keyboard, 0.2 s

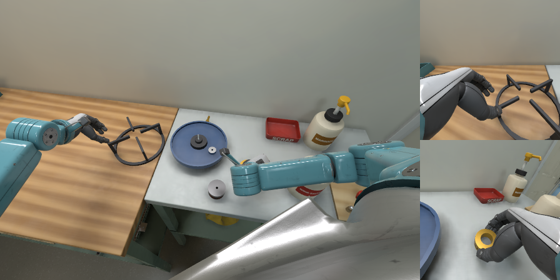R 134 590 342, -19 91 37, 89 0 46, 45, tips 15 15 124, 24 75 125, 6 75 125. L -355 495 409, 37 91 22, 51 0 -86, 37, tips 15 -21 124, 21 -72 125, 4 -73 125. Base. Head -28 52. Camera 608, 0 79 62, 100 0 0

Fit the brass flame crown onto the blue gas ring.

R> r6 x15 L> x1
